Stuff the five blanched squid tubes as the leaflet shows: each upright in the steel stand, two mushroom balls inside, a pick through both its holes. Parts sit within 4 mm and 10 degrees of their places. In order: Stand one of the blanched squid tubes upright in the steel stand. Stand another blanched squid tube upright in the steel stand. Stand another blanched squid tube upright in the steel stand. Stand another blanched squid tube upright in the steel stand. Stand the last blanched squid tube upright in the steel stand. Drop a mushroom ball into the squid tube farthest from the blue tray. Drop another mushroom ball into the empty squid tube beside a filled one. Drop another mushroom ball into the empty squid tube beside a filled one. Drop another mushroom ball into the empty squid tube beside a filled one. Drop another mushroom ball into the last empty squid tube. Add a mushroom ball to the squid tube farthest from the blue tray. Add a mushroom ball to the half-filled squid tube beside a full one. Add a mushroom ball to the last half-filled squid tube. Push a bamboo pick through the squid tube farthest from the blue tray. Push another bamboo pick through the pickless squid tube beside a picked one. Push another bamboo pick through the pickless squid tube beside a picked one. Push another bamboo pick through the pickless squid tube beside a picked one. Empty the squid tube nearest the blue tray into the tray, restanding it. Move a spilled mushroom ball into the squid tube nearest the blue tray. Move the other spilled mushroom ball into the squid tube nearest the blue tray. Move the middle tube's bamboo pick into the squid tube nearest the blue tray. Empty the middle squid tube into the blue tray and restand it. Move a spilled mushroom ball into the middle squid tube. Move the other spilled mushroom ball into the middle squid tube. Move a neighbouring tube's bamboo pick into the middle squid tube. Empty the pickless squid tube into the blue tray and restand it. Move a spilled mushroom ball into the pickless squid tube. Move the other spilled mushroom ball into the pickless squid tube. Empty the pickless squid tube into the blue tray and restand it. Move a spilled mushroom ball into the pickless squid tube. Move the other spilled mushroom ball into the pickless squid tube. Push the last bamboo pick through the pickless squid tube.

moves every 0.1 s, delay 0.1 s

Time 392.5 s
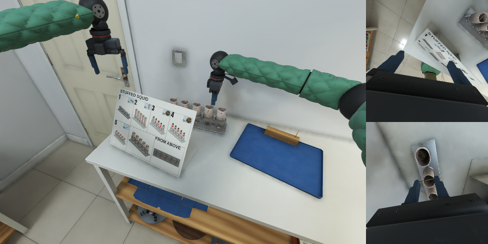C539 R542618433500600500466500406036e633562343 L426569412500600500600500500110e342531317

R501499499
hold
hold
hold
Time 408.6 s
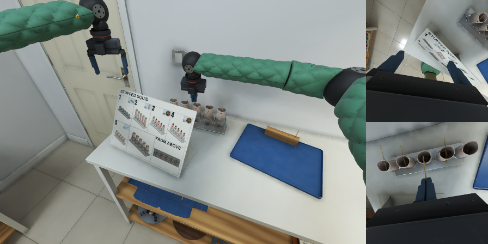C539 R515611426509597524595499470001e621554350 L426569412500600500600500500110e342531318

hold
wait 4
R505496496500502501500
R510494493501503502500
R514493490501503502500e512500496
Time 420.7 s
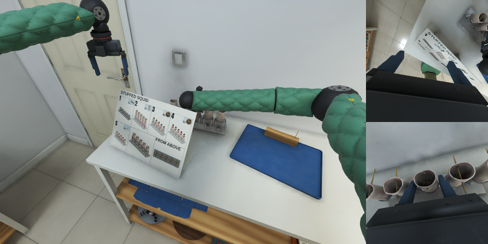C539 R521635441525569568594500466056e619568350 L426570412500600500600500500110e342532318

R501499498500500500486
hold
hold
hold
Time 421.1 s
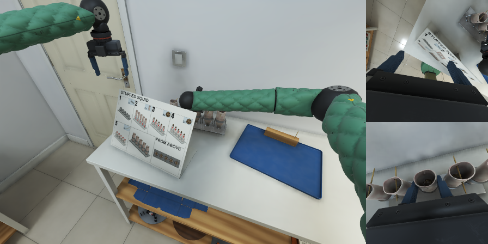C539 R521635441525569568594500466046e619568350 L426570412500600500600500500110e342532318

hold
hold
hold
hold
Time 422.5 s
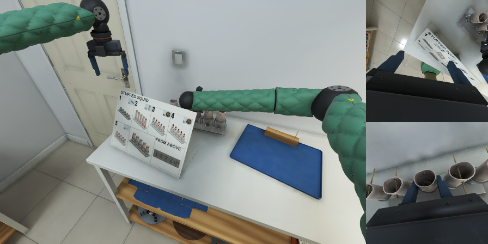C539 R521635441525569568594500466045e619568350 L426570412500600500600500500110e342532318

R501494499500500501490
R501490499
R501485499
R500482498
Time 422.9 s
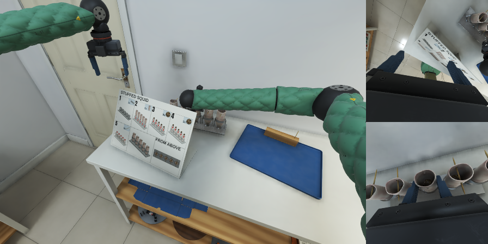C539 R521634441524569568594500466044e619567350 L426570412500600500600500500110e342532318

R501479499
R501479499
R501479499
R501479499e497491502
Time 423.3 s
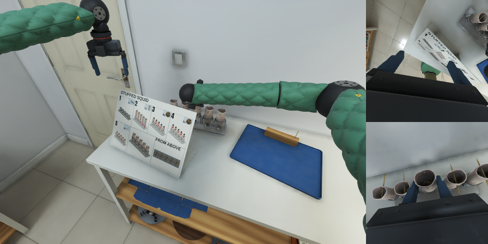C539 R521625441524569568594500466044e620564350 L426570412500600500600500500110e342532318

R501478499
R501477498
R501474498
R501471499
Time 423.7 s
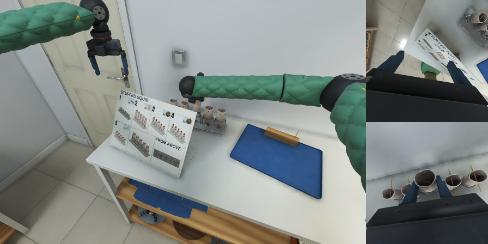C539 R520617441524569568594500466044e621559350 L426570412500600500600500500110e342531318

R501467499
R502465498
R507466493
R515472486498500500500
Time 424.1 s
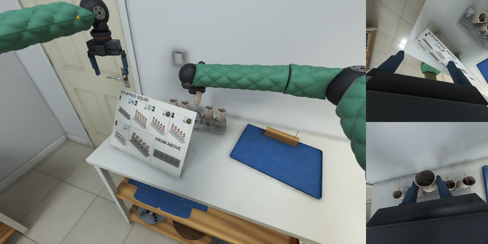C539 R521603440524569568594500466044e622553349 L426570412500600500600500500110e342531318

R526489474494500502500e524494487
R537503464489500504500
R541513459485500505500
R542516457483500506500
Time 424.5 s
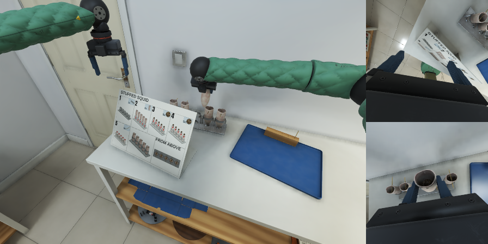C539 R530599431522575562594500466044e633549343 L426570412500600500600500500110e342531318

R540518457482500507500
R539520458481500507500
R539521458481500506500
R539522458481500506500e531511472
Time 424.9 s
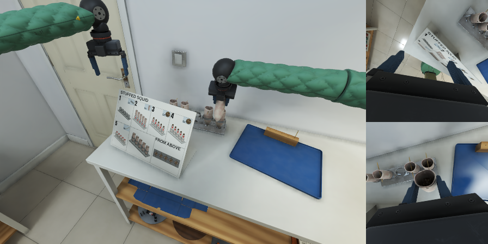C539 R549608412514591538594500466044e650553331 L426570412500600500600500500110e341532318

R538523458482500507500e530511470
R538525458481500507500
R537525459481500507500
R537526460481500506500
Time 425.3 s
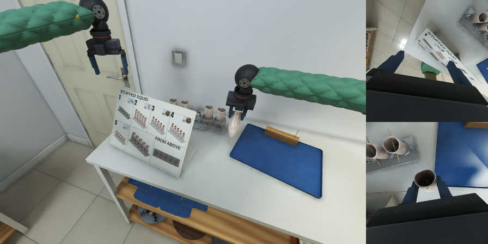C539 R564617395505599513594500467044e664557316 L426569412500600500600500500110e342531318

R536528460482500506500
R535528461482500506500e518513473
R535529461482501507500e516511474
R533528462483501506500e513511477
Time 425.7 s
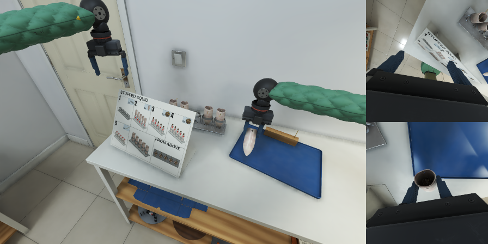C539 R579631379495599487594500466044e674564302 L426570412500600500600500500110e341532318

R532529464487500504500e511512479
R527525471491500503500e509508482
R515520483490500504500
R506516494486500505500
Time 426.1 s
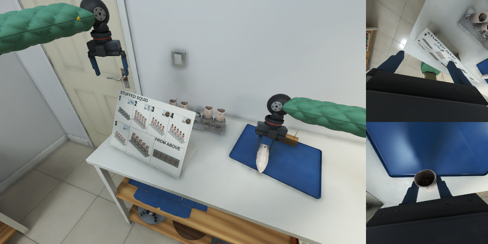C539 R591642366489595470594500466044e681566290 L426570412500600500600500500110e341532319

R499514501484499505500
R499512501485500505500
R499510500485500505500
R500509500486500505500
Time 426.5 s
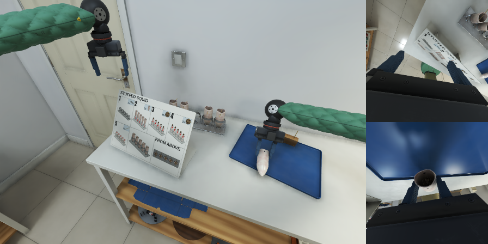C539 R592649366482585450594500466044e678571295 L426571413500600500600500500110e341532318

R500508500487500505500
R500506500487500504500
R500504500489500504500e485509521
R499502501491500503500
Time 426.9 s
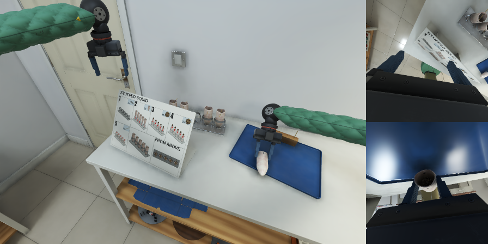C539 R592652366476572434594500466044e674576300 L426570412500600500600500500110e341532319

R500501501492500503500
R499500500492500503500
R500499500493500502500
R500497500494500502500
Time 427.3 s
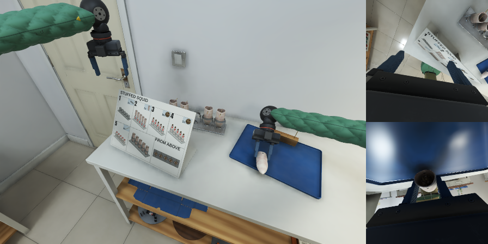C539 R592653367473563427594500466044e671578304 L426570412500600500600500500110e341532318

R500497500494500502500
R500497500494500502500
R500497500494500502500
R500497500495500502500
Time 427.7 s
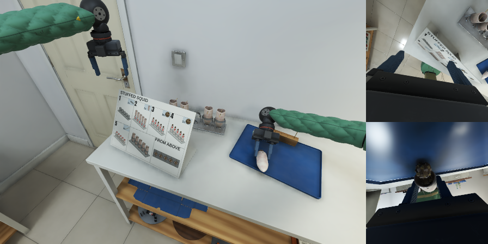C539 R593653367472556422594500466044e669579306 L426570412500600500600500500110e341532318

hold
hold
hold
hold
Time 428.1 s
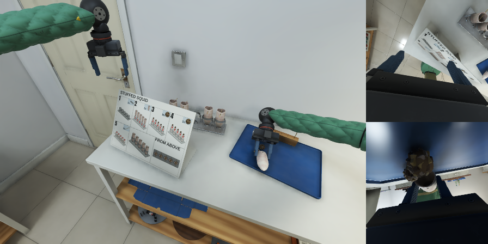C539 R593653367471552420594500466044e668580307 L426570412500600500600500500110e341532318

hold
R498498500
hold
hold
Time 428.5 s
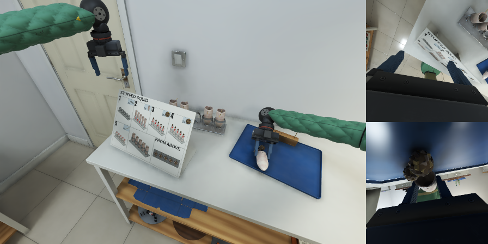C539 R593652368471552420594500466044e668580307 L426570412500600500600500500110e341532318

hold
hold
hold
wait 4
R499485498
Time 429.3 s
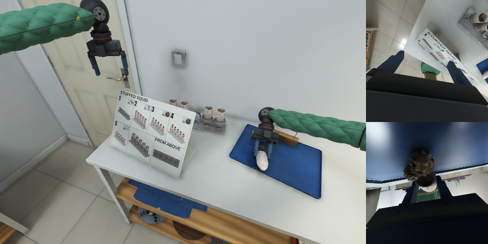C539 R592652368471552420594500466044e668580307 L426570412500600500600500500110e341532318

R499470499e499491504
R498455501e499484506
R494451503500499499500e497484508
R484457512504499495500e489486518
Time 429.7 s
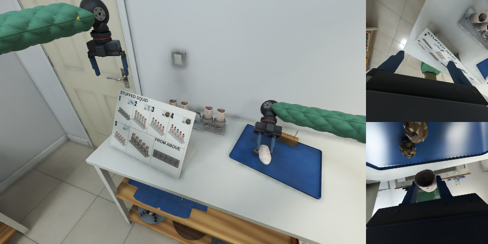C539 R592642368471552420594500466044e670576306 L426570412500600500600500500110e341532318

R474468521508498491500e481489527
R473477524511497488500e478488530
R477483522512497487500e478486529
R480485519513498487500
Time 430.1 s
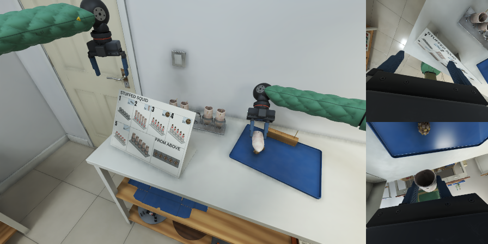C539 R583627377482565426595491469044e666569313 L426570412500600500600500500110e341532318

R480484519515498486500
R481485519516498487500
R479485521516498488500
R480486521515498489500
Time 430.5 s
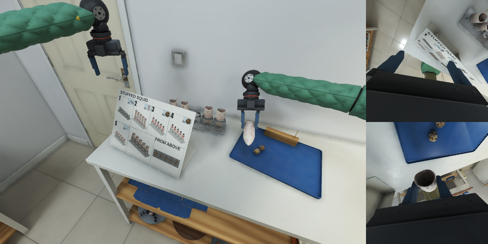C539 R575622384496579439593481468044e660562321 L426570412500600500600500500110e341532318

R479486522516498489500e476483524
R479487522517498490500e478485521
R478485522518498491500e478487520
R479487521518498492500e478488519 Le506502507
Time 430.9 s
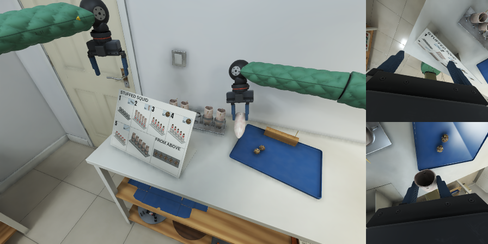C539 R566617395513592462590473465044e653555328 L426571412500600500600500500110e342532318

R479487523519498492500
R478488523519498493500
R477485524519497494500
R478488523518497495500
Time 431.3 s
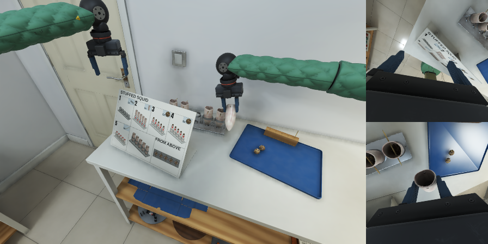C539 R558612404523596485588473461044e645549334 L426570412500600500600500500110e342532318

R478488523519497495500
R477488523520497496500
R476489523520496497500e477493515
R476489524519496498500
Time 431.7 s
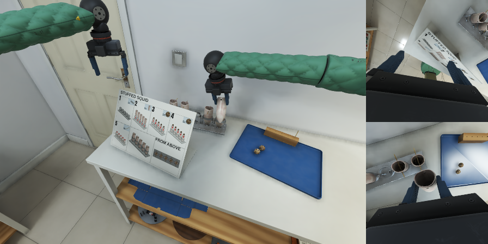C539 R547607416530594516588479458044e638545339 L426570412500600500600500500110e342532318

R477489524519496499500
R476490524520495499500
R476490524519494499500
R475491524519494500500
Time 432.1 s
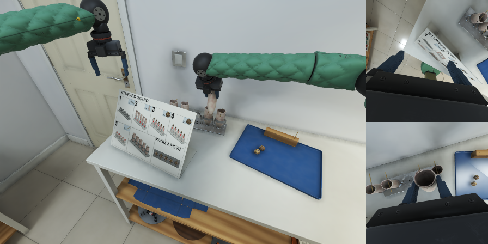C539 R536603426530585544591489459044e632542343 L426571412500600500600500500110e342532318

R474492524518494501500
R470496526516494501500e473505515
R469501527512496501500
R478516518507498500500
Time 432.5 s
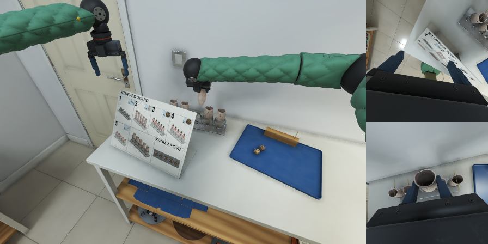C539 R524601438525572565594499465044e625542347 L426570412500600500600500500110e342532318

R493529505502499500500
R502526499
R503515498
R502508498
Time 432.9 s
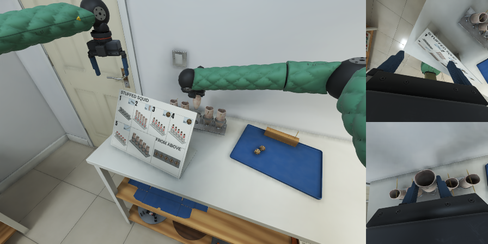C539 R520610441525570567594500466044e620547350 L427571412500600500600500500110e342532318

R501508498
R500508499
R501508499
R501506499
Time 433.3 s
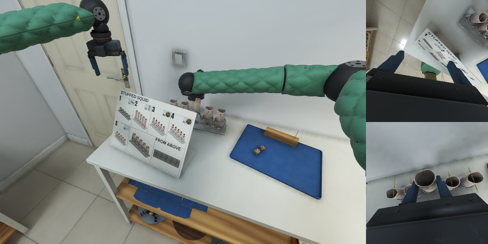C539 R520615441524570567594500466044e619550351 L426570412500600500600500500110e342532318

R502504499
R501502498
R501501498
hold
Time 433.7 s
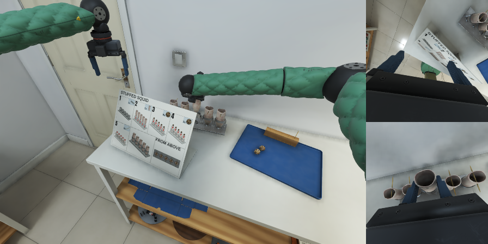C539 R520617441524570567594500466044e619551350 L426570412500600500600500500110e342532318

hold
hold
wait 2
R503498499
hold
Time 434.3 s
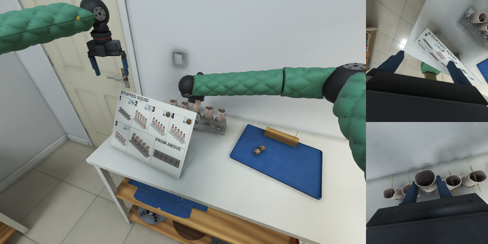C539 R520617441524570567594500466044e619551351 L426570412500600500600500500110e342532318

hold
hold
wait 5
R501502498
R501506498
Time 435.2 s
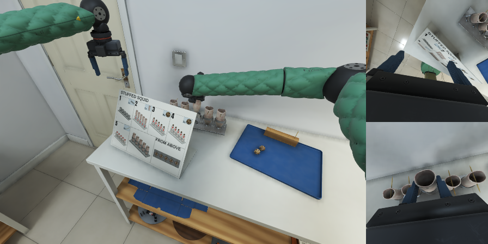C539 R521617441524570567594500466044e619551350 L426570412500600500600500500110e342532318

R501509498
R501510498
R501512498e494510503
R501514498e492509504
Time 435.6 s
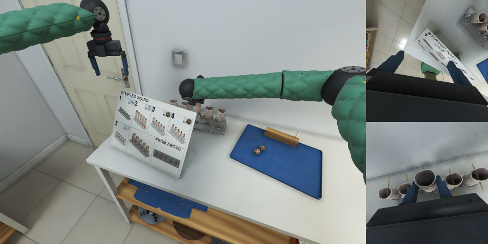C539 R521622441525570567594500466044e619553351 L426571412500600500600500500110e342532318

R501513499
R501512499
R501510499
R501509498
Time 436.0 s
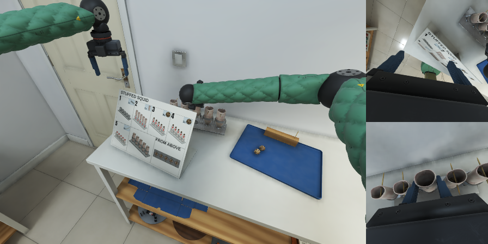C539 R521628441524570567594500466044e618556351 L426570412500600500600500500110e342532318

R501507498
R501506499
hold
R501500499
